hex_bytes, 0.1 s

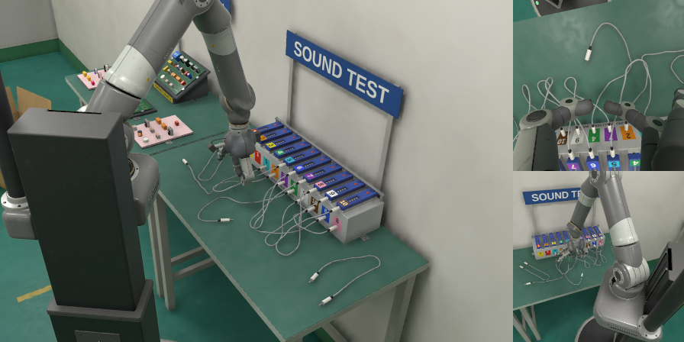R -32 980 1390, 4 100 -1, -36 2 93, 15, tips 0 -21 158, 30 124 157, 0 18 160, -30 125 157. Base. Camera 1912, 1 57 82, 100 -1 0

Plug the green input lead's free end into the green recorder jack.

92078585D7CB8298D5E57800800800800800800800800800800800800800800800
